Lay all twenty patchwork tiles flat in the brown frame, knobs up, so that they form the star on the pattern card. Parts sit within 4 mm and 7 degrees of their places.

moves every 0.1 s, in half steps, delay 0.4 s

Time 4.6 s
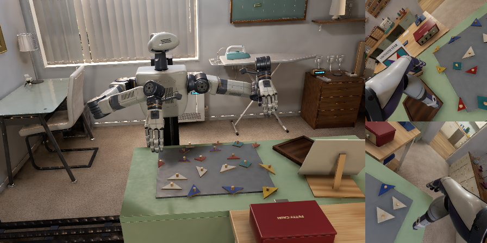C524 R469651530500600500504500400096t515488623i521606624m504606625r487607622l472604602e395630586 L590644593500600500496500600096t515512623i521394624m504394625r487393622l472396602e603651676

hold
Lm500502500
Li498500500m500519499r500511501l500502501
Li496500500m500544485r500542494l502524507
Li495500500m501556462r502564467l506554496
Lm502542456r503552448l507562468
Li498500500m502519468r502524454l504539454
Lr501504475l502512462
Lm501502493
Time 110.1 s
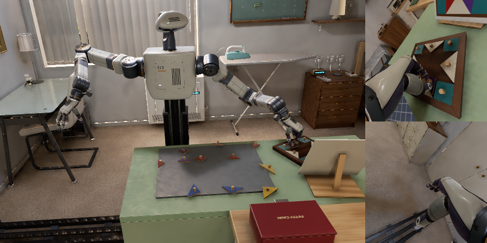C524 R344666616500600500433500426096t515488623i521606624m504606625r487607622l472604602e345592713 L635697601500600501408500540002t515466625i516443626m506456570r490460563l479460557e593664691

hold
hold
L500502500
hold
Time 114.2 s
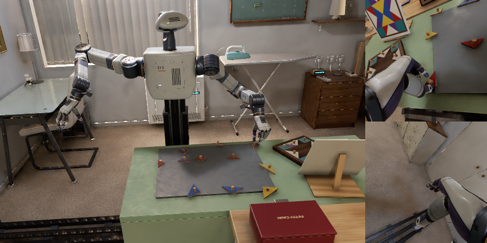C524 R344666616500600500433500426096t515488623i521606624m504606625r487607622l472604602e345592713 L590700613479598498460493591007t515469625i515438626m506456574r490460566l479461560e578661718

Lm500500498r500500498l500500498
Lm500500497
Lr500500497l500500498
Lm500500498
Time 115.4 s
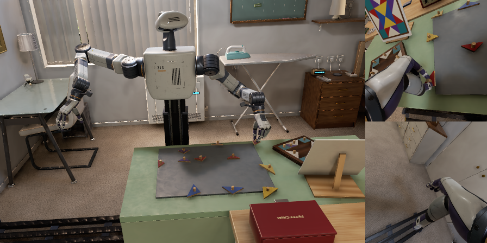C524 R344666616500600500433500426096t515488623i521606624m504606625r487607622l472604602e345592713 L591693610479598498458493591002t515466625i516442626m506456571r490460563l479461557e582660714

L583494422506476489500
L590498429505474487500
L597500439503474486500
L605502448503474486500
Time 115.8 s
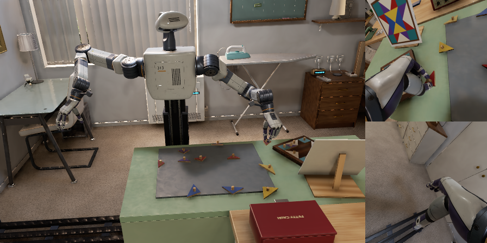C524 R344666616500600500433500426096t515488623i521606624m504606625r487607622l472604602e346592713 L604688594484599498448493585002t515466625i516442626m506456571r490460563l479461557e596658696

L607502459502478487500
L607504471502480490500e521472455
L600510480500484492500t501497499i500503499l500500499
L585518488502490493500
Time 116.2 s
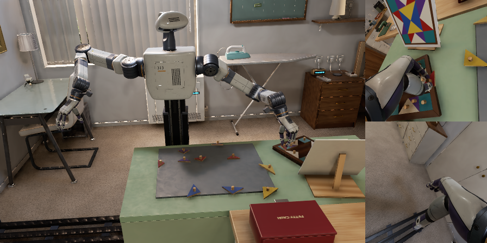C524 R344666616500600500433500426096t515488623i521606624m504606625r487607622l472604602e346592713 L624688581492600500433495575002t515466625i516442626m506456571r490460563l479461557e603654681

L558530495500494494500
L528538498
L506534500
L499518501
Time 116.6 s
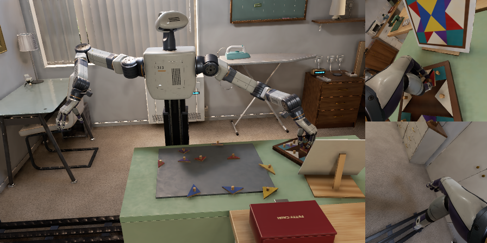C524 R344666616500600500433500426096t515488623i521606624m504606625r487607622l472604602e345592713 L644689576498600501425498566002t515466624i516442626m506456571r490460563l479461557e607649673

hold
hold
hold
L500506500500504500500
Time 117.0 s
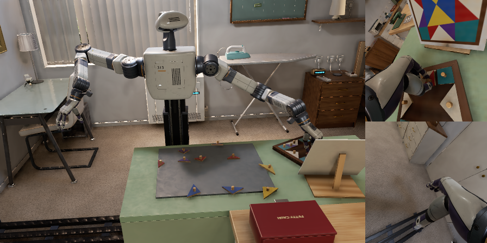C524 R344666616500600500433500426096t515488623i521606624m504606625r487607622l472604602e345592713 L648695576499600500425499566002t516466624i516442626m506456571r490460563l479461556e606650672

L499510499500508500500
L499512499
L499512499
L502510496
L500506492
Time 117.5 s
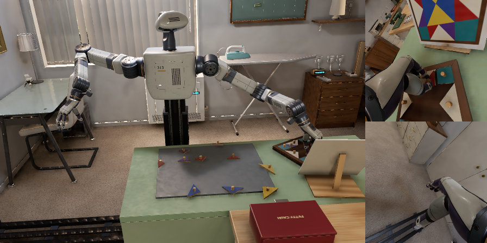C524 R344666616500600500433500426096t515488623i521606624m504606625r487607622l472604602e345592713 L648695576499600500425499566002t516466624i516442626m506456571r490460563l479461556e606651672

L502502490
L502502490
hold
L500502497
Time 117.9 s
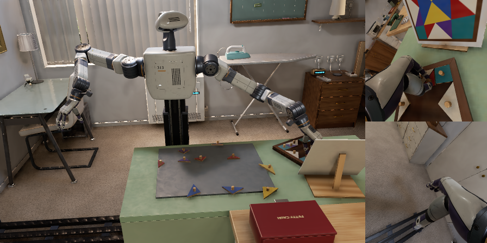C524 R344666616500600500433500426096t515488623i521606624m504606625r487607622l472604602e345592713 L648698575499600500427499568002t516466624i516442626m506456571r490460563l479461556e605651671

L499502499
hold
hold
hold
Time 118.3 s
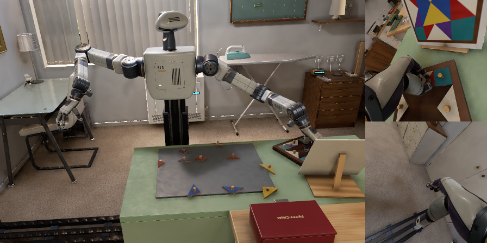C524 R344666616500600500433500426096t515488623i521606624m504606625r487607622l472604602e345592713 L648698574499600500427499568002t515466624i516442626m506456571r490460563l479461556e605651670

Lt500498500i500501500
Lt501500500i500499500
Lt500502500i500498500
Lt500504500i499496500
hold
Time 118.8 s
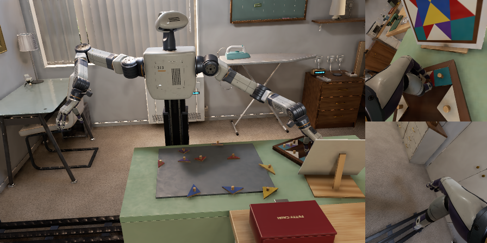C524 R344666616500600500433500426096t515488623i521606624m504606625r487607622l472604602e345592713 L648699574499600500427499568002t515467625i516442626m506456571r490460563l479461556e605651670

Lt500501500i499496500m500500501r500500501l500500501
Lm500500502r500500502l500500502
Lm500500502
L500488500500502500500m500500502r500500502l500500502
L499468501
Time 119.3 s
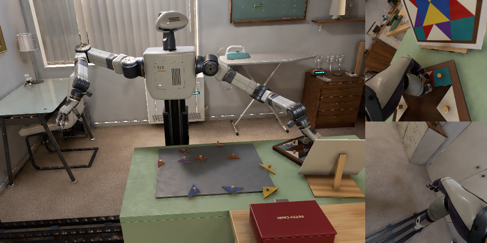C524 R344666616500600500433500426096t515488623i521606624m504606625r487607622l472604602e345592713 L648699574499600500427499568008t515470625i515438626m506456572r491460564l479461557e605651670

L479458504500510500500m500500501
L445464508500524500500
L411478510500534500500t500504500i500497500
L391488512500538500500
L382496512500540500500t500503500e492506541
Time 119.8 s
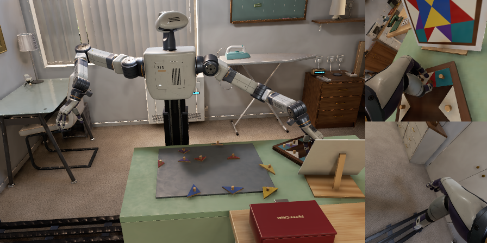C524 R344666616500600500433500426096t515488623i521606624m504606625r487607622l472604602e345592713 L646694574499600500429499570008t515469625i515437626m506456574r491460566l478461559e606650671

L381498514501542501500e493504537
L379500515501542501500e493502531
L379500515500542503500e495502524
L378500513499542501500e497500520
